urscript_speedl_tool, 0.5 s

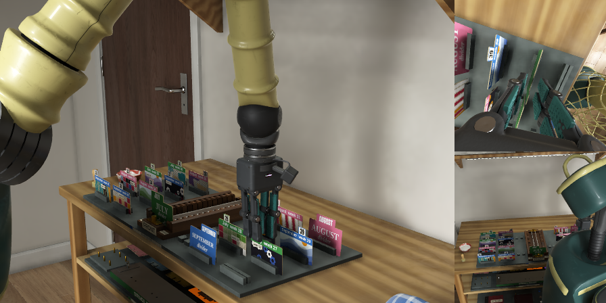R 57 454 1207, 0 100 1, -82 0 -57, 24. Camera 541, 0 24 97, 100 2 0

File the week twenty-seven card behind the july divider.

speedl(in_tool([0.001, 0.000, 0.004, -0.01, 0.02, 0.02]), a=5)
rq_move(255)
